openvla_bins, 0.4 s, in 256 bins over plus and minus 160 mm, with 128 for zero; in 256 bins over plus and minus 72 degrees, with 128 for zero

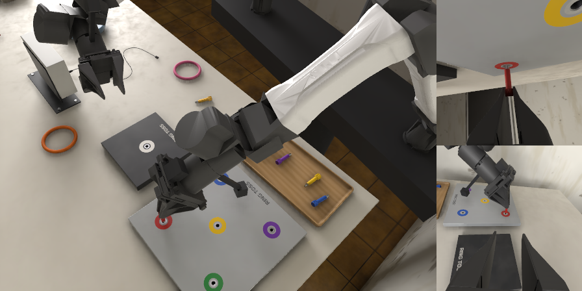R -204 -105 606, 41 90 -18, -86 31 -39, 36. L -101 123 585, -78 57 26, 37 75 -55, 11. Camera 1406, 4 -59 -81

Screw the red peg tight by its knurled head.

128 128 128 128 128 128 121 128 130 127 126 162 174 21
